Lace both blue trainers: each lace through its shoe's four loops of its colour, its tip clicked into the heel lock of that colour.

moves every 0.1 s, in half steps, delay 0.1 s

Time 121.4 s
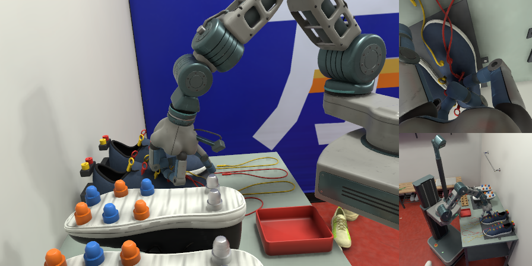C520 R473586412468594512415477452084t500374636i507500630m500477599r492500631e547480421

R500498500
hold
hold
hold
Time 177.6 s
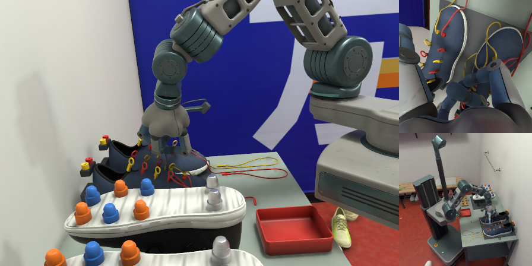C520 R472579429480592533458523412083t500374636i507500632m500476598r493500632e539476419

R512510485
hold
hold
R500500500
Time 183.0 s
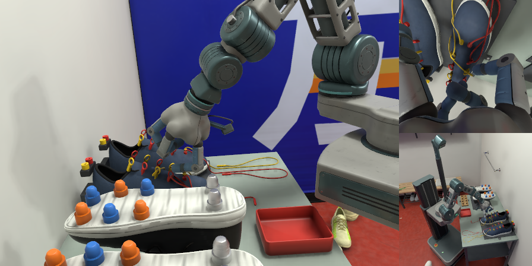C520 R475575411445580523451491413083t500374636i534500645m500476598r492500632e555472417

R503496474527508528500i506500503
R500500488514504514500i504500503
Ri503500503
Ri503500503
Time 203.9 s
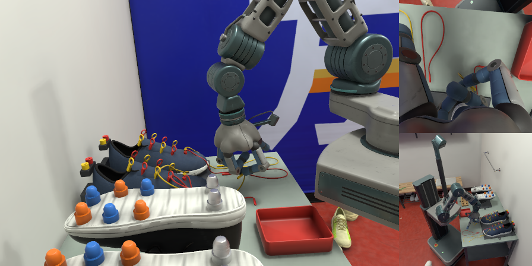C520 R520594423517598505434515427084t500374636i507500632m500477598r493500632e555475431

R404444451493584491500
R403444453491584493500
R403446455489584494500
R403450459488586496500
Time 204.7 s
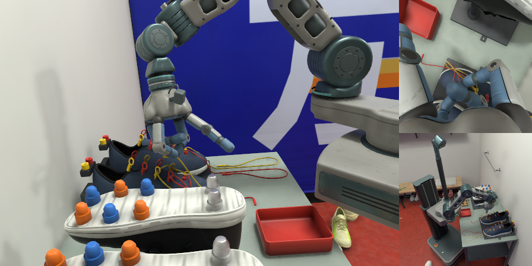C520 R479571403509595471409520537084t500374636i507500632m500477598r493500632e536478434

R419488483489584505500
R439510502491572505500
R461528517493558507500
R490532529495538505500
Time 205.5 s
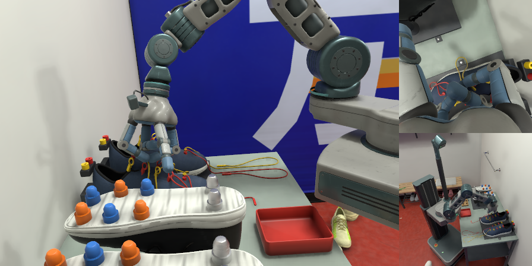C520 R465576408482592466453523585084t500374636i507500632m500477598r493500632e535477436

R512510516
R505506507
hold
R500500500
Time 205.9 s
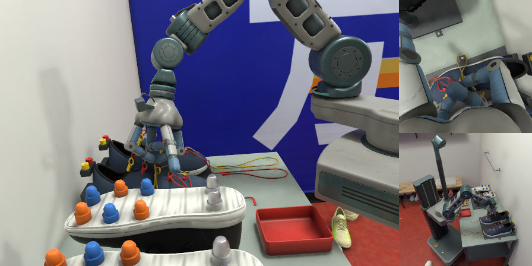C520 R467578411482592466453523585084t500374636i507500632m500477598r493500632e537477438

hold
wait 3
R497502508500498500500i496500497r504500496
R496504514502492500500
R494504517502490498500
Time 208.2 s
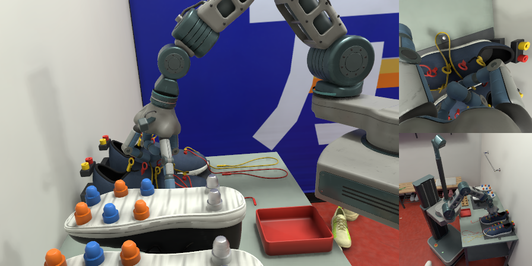C520 R462581421466594500452483586084t500374636i507500631m500477598r492500631e540475429

Ri500500501r497500501
Ri501500500r498500500
Ri500500499r496500503
hold
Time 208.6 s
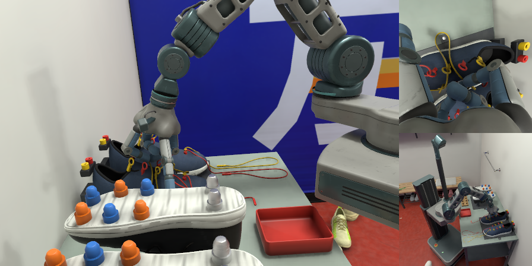C520 R462581421466594500452483586084t500374636i507500631m500477598r491500631e540475429

Rr496500503
Rr496500503
hold
Rr496500503
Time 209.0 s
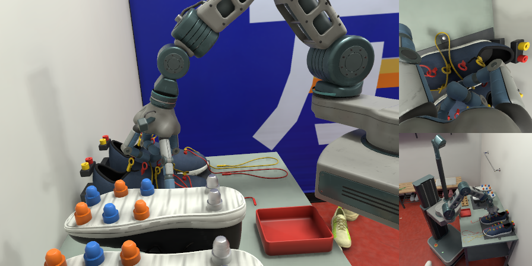C520 R462581421466594500452483586084t500374636i507500631m500477598r490500632e540475429

hold
hold
hold
Rr490500507
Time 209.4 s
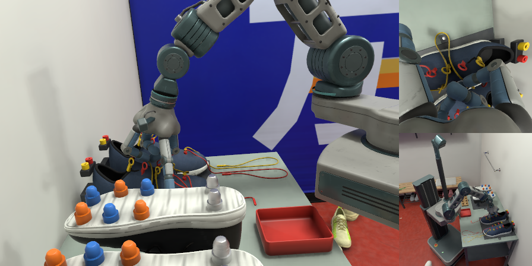C520 R462581421466594500452483586084t500374636i507500631m500477598r489500632e540475429

R500502500
R500498498r490500507
R504492497r489500507
R512480500495498505500r489500507
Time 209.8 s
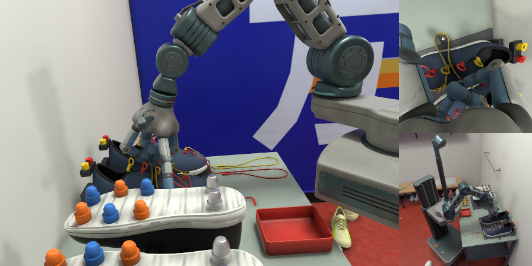C520 R461580421466594500452483586084t500374636i507500631m500477598r484500635e540475429

R520468505488494513500r489500506
R524462519474488527500r488500506
R526462532463484537500r488500505
R525470540456482545500r488500505
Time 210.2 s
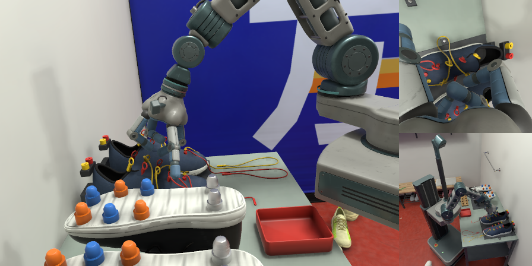C520 R465574423455588487449487585084t500374636i507500631m500477598r471500642e548471435

R517480541454482546500r488500504
R508490533461486537500r492500504
R503496527473492525500r495500503
R500500512484496514500r497500503
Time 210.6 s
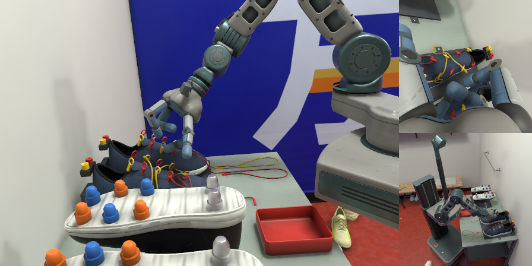C520 R467569429436565459443495582084t500374636i507500631m500477598r459500648e556475452

Rr497500503
Rr496500503
Rr496500503
Rt500517514i510500496m500510510r512500491
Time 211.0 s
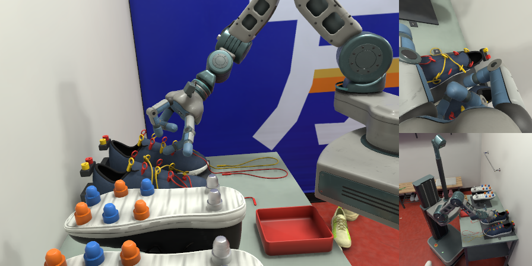C520 R467569430434560455442497581084t500374636i507500631m500477598r455500651e555478456

Rt500559531i513500494m500535524r523500477
Rt500599527m500538523
Rt500602507m500530516
Rt500564495i503500499m500514504
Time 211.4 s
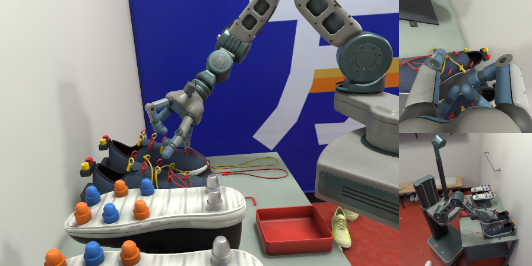C520 R467569430434560455442497581039t500449668i518500625m500507620r475500632e555478457

Rt500527493m500506501r503500495
Rt500512495m500506501r503500495
Rt500508496
hold
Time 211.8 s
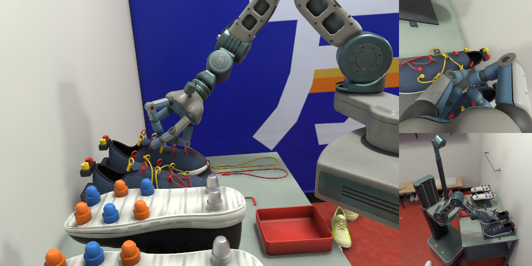C520 R467569430434560455442497581003t500496659i520500625m500518624r479500626e555478457

Rt500492501m500495502
Rt500492501m500495502
Rt500491500m500495502
Rt500474508m500495502
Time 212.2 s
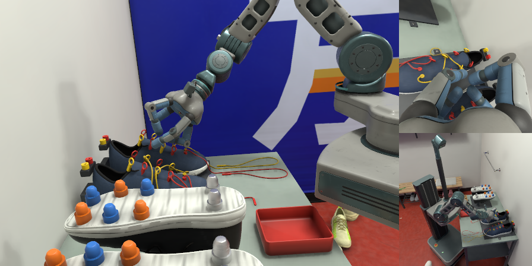C520 R467569430434560455442497581005t500492659i520500625m500516626r479500625e555478457

Rt500473508m500495501
Rt500473507m500495501
Rt500472503m500494500
Rt500472501m500494499
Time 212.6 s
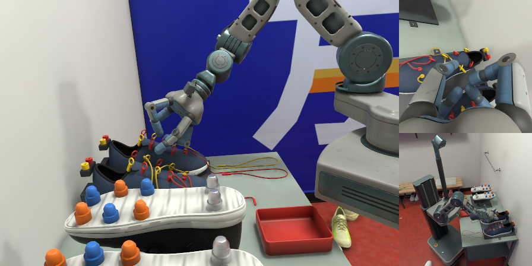C520 R467569430434560455442497581030t500462667i520500625m500510627r479500625e555478457

Rt500472499m500494498
Rt500472496m500493496
Rt500476494m500493496
Rt500483495m500493496
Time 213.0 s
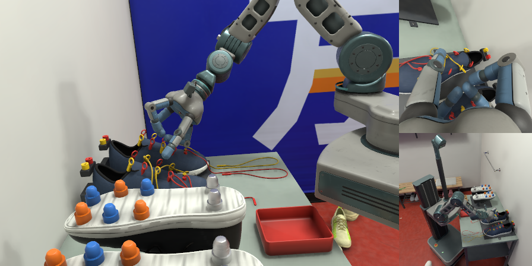C520 R467569430434560455442497581059t500425666i520500625m500503625r479500625e555478457

Rt500486495m500493495
Rt500492496m500494500
Rt500492496m500494495
Rt500488493m500494494
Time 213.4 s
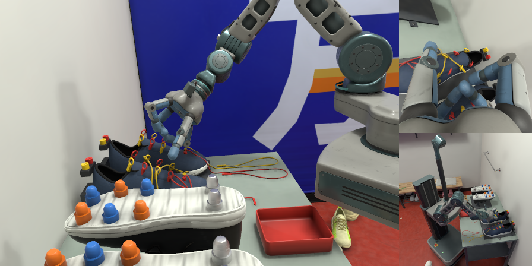C520 R467569430434560455442497581067t500409660i520500625m500495621r479500625e555478457

Rt500482490m500494492
Rt500482489m500494493
Rt500483488m500494494
Rt500486488m500495494
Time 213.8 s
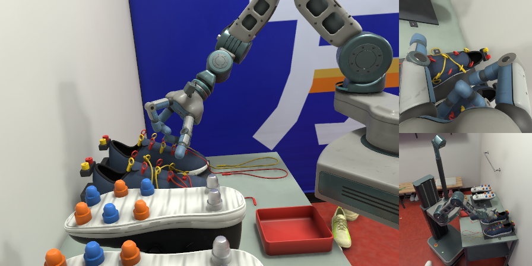C520 R467569430434560455442497581080t500389648i520500625m500488613r479500625e555478457

Rt500488489m500495494
Rt500492493m500495494
Rm500495494
Rm500495494
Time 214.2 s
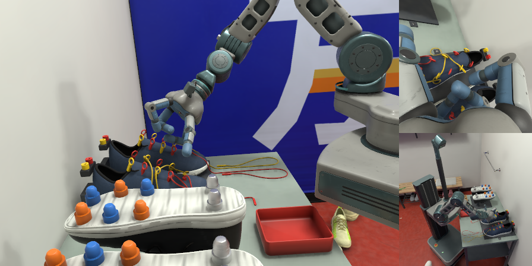C520 R467569430434560455442497581088t500375636i520500625m500482606r479500625e555478457

Rm500495493
hold
hold
R498502500
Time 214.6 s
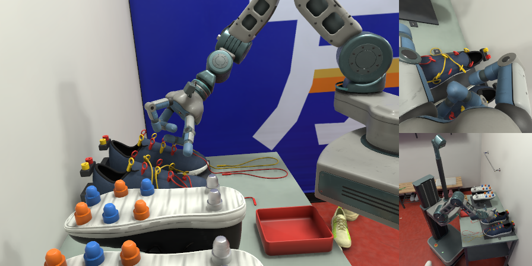C520 R467569430434560455442497581084t500374636i520500625m500477599r479500625e555478457

R494508497
R487516494498502502500
R481520491496502503500
R479522491495502505500
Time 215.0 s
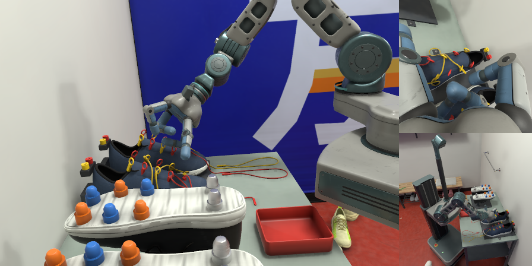C520 R465572429433559455443498582084t500374636i520500625m500476598r479500624e553479457

R479524489495502505500
R481526489
R481524491497502504500
R481520491497502504500
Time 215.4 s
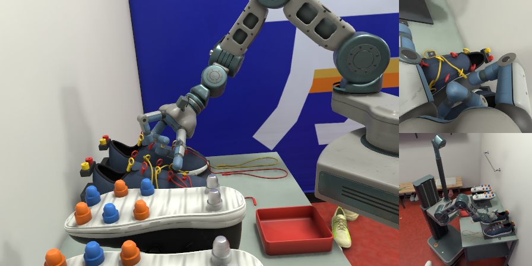C520 R461577427431556454444498583084t500374636i520500625m500476598r479500624e547484457

R483518492497502504500
R485514492
R489510492
R493506495
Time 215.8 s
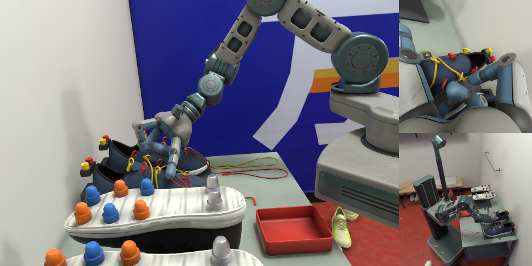C520 R457580425429554454444498583084t500374636i520500625m500476598r479500624e542488457

R494502497
hold
R500500500
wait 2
Ri495500502r505500502
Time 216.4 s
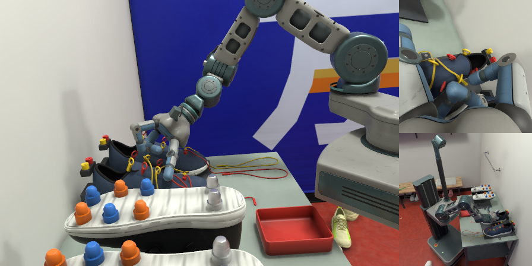C520 R456581425429554454444498583084t500374636i520500625m500476598r479500624e541489456

hold
Ri495500502r505500502
Ri495500502r505500502
Ri495500501r505500502
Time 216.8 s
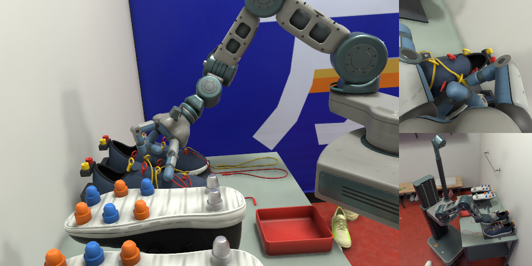C520 R456581425429554454445498583084t500374636i516500627m500476598r484500627e541489456

Ri495500501r505500501
Ri494500500r506500500
Ri494500499r506500499
Ri493500497r507500498
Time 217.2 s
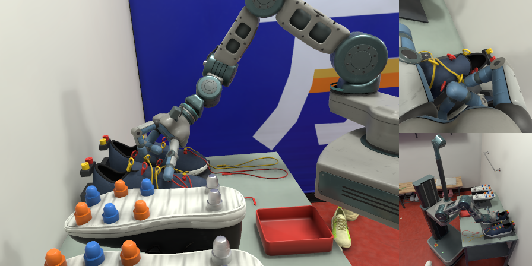C520 R456581425429554454445498583084t500374636i509500628m500476598r490500628e541489456

Ri493500496r507500497
Ri493500495r507500495
hold
Rr507500494
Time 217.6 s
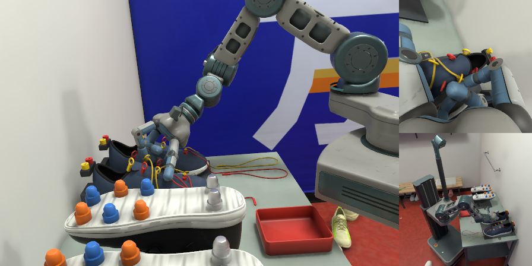C520 R457581425429554454445498583084t500374636i508500629m500476598r492500629e541489456

R498500502
R495498505
R492494513
R493490519
R499480524500502498500
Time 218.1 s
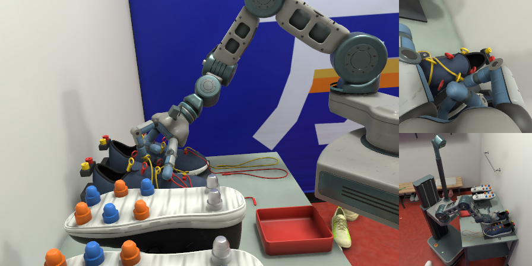C520 R456580426429554454444498583084t500374636i508500629m500476598r492500629e541489457

R505468527504502497500
R521448527511502493500
R539428527518506488500
R553412525522508485500
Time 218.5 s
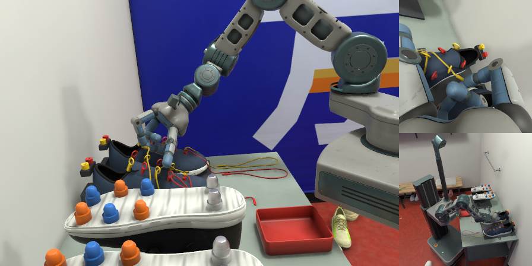C520 R457574432430557457445497584084t500374636i508500629m500476598r492500629e547483457

R560404522527510481500
R561402524529512480500
R564400523527512477500
R564400523527512477500
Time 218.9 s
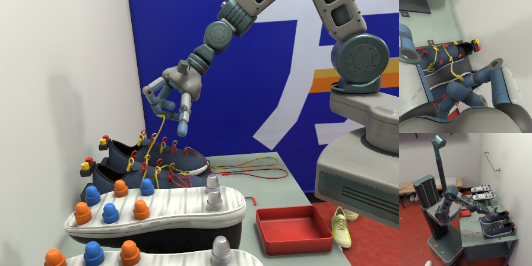C520 R469554438435571474451487586084t500374636i508500629m500476598r492500629e568466448

R563400524527514477500
R562400522527516477500
R562400522527516477500
R561402524527516477500
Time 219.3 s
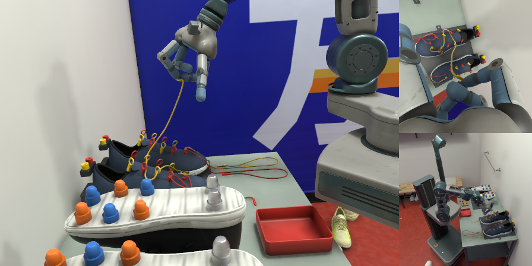C520 R483534444445584495456477587084t500374636i508500629m500476598r492500629e588461441

R563406526525516477500
R567424529521516479500e508502503
R569448531515512482500
R571482540510508485500
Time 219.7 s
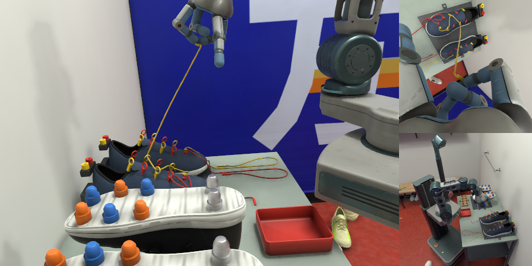C520 R497515450458590515462468587084t500374636i508500630m500476598r492500629e595461440

R569510543506504489500
R563536543504504488500
R558556534502502488500
R543578512498500488500
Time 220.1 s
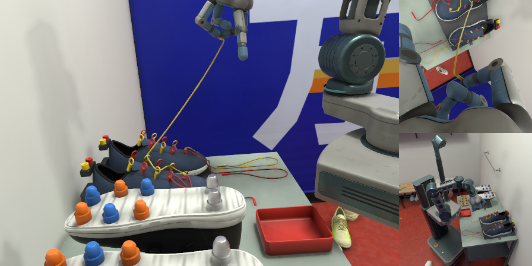C520 R512515459467592521462467587084t500374636i508500630m500476598r492500629e602462441

R531594492494500487500
R523608475488498486500
R517616462484496484500
R516618458482496484500
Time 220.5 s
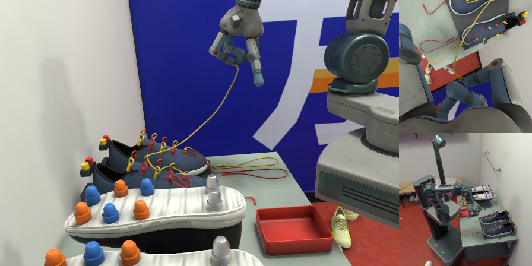C520 R519535458476595517459474588084t500374636i508500630m500476598r492500629e605462441

R514620455482496484500
R516620456482496484500
R514620457484496484500
R514620457484496484500e404510512
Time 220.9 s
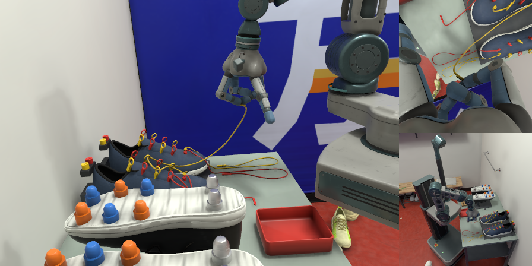C520 R523561449488599505455490589084t500374636i508500630m500476598r492500629e594461441

R514618457484494484500e393522512
R513614461484494484500e392534512
R508608467488496486500
R504594482491496491500
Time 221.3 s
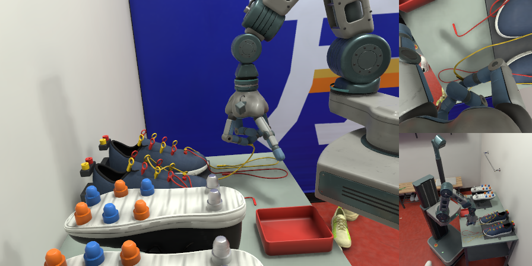C520 R527586440501600494452506587084t500374636i508500630m500476598r492500629e571465443

R501576494
R497562506498498500500
R495552509
R495540509
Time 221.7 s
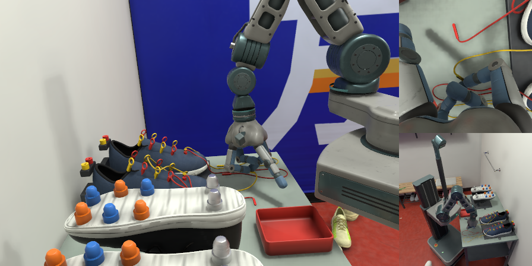C520 R527603438506599490451512586084t500374636i508500630m500476598r492500629e554474444

R497526506
hold
R500502502
hold
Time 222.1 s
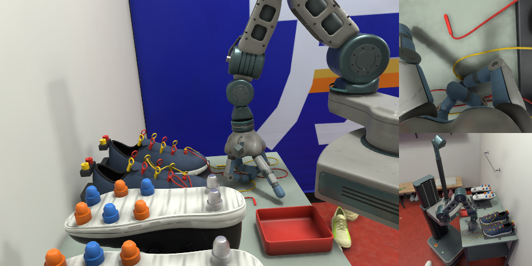C520 R527610439506599490451512586084t500374636i508500630m500476598r492500629e549478445

hold
Ri499500500r495500506
Ri499500500r493500501
Ri501500500r493500503
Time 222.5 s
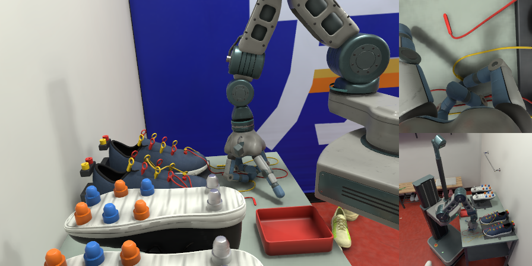C520 R526610439506599490451512586084t500374636i508500629m500476598r491500631e549478445

Ri501500500r489500507
Rr490500507
Rr489500507
Rr489500507
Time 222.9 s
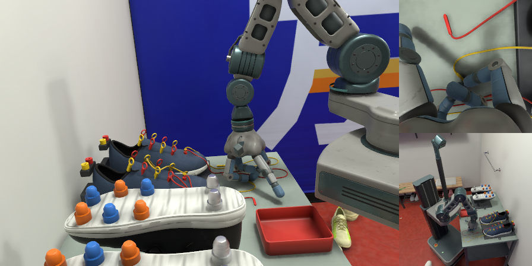C520 R526609439506599490450512586084t500374636i508500630m500476598r483500634e549478445

Rr489500506
Rr489500506
R502504500r489500506
Rr489500506
Rr489500506
Rr489500506
R504500501r489500506
